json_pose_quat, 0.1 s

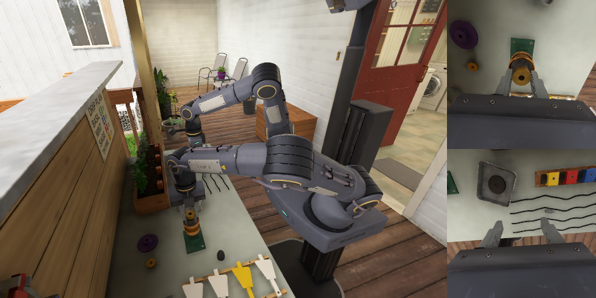R 452 -254 190, 0 0 -100, -1 -100 0, 71. L 534 15 139, 0 0 -100, -100 1 0, 33. Base. Camera 568 536 690, -26 -83 -50, -95 31 -3
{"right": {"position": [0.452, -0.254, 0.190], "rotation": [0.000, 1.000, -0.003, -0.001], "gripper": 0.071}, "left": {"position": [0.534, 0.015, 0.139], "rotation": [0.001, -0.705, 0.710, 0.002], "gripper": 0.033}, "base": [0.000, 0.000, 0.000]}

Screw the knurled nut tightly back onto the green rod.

{"left": {"position": [0.535, 0.014, 0.139], "rotation": [0.000, -0.513, 0.859, 0.002], "gripper": 0.023}}
